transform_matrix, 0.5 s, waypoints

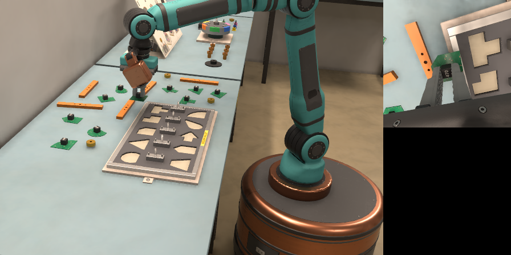R 694 297 71, 0 -1 -100, -99 15 0, 15. Camera 462 1683 647, 4 -90 -44, -100 -7 6
matrix: -0.148 -0.989 0.001 0.694 -0.989 0.148 -0.011 0.297 0.011 -0.003 -1.000 0.071; gripper: 0.015

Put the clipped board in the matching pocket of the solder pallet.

matrix: -0.107 -0.994 -0.004 0.655 -0.994 0.107 -0.007 0.428 0.007 0.004 -1.000 0.073; gripper: 0.000
